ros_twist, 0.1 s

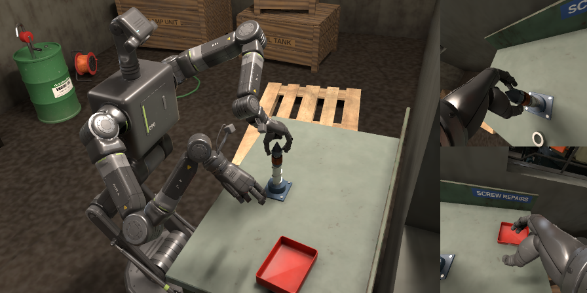R 501 -155 240, 14 38 -91, 94 -34 0, 65, tips 15 7 124, 23 87 126, 6 87 125, -10 40 66, -21 39 60. L 480 125 195, 0 0 -100, -75 -67 0, 47, tips 15 -15 125, 24 -78 125, 7 -77 126, -10 -41 61, -22 -40 55. Base. Camera 870 -956 1072, -40 70 -59, 89 44 -8

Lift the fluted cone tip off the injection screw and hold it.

right_twist: {linear: {x: -0.001, y: 0.005, z: 0.001}, angular: {x: 0.00, y: 0.00, z: 0.00}}
right_gripper: {position: 0.066}
right_thumb: {thumb_x: 0.000, thumb_y: 0.000, thumb_z: 0.000}
right_index: {index_x: 0.000, index_y: 0.000, index_z: 0.000}
right_middle: {middle_x: 0.000, middle_y: 0.000, middle_z: 0.000}
right_ring: {ring_x: 0.000, ring_y: 0.000, ring_z: 0.000}
right_little: {little_x: 0.000, little_y: 0.000, little_z: 0.000}
left_twist: {linear: {x: 0.000, y: 0.004, z: 0.002}, angular: {x: 0.01, y: 0.01, z: -2.04}}
left_gripper: {position: 0.047}
left_thumb: {thumb_x: 0.000, thumb_y: 0.000, thumb_z: 0.000}
left_index: {index_x: 0.000, index_y: 0.000, index_z: 0.000}
left_middle: {middle_x: 0.000, middle_y: 0.000, middle_z: 0.000}
left_ring: {ring_x: 0.000, ring_y: 0.000, ring_z: 0.000}
left_little: {little_x: 0.000, little_y: 0.000, little_z: 0.000}
cmd_vel: {linear: {x: 0.000, y: 0.000}, angular: {z: 0.00}}
